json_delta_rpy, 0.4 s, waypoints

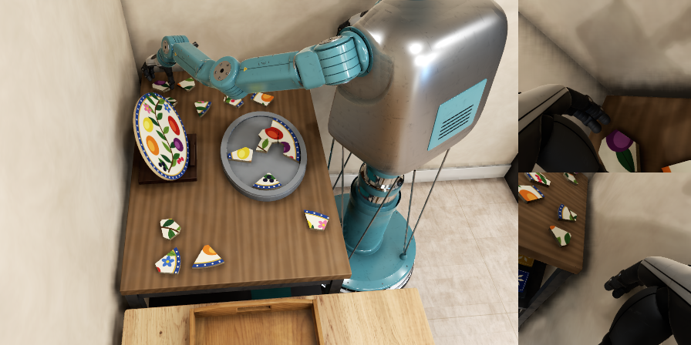R 365 -165 117, 0 0 -100, 85 52 0, 96, tips 15 -12 123, 21 106 124, 4 106 125. L 669 440 29, 0 0 -100, -92 -39 0, 73, tips 15 -2 125, 24 -91 126, 6 -90 125. Base. Camera -543 906 1107, 50 -37 -78, -58 -82 2

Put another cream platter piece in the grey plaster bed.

{"right": {"rotation": {"roll": -0.1, "pitch": 0.0, "yaw": -0.1}, "thumb": {"thumb_x": -0.1, "thumb_y": 0.1, "thumb_z": 0.0}, "index": {"index_x": 0.0, "index_y": -0.1, "index_z": 0.0}, "middle": {"middle_x": 0.0, "middle_y": -0.1, "middle_z": 0.0}}, "left": {"position": {"x": -0.1, "y": 0.0, "z": -14.4}, "grip": 0.65, "thumb": {"thumb_x": 0.0, "thumb_y": -4.3, "thumb_z": 0.0}, "index": {"index_x": 0.0, "index_y": 6.0, "index_z": 0.0}, "middle": {"middle_x": 0.0, "middle_y": 7.5, "middle_z": 0.0}}, "base": {"forward": -0.1, "left": -0.1, "turn_left": 0.0}}
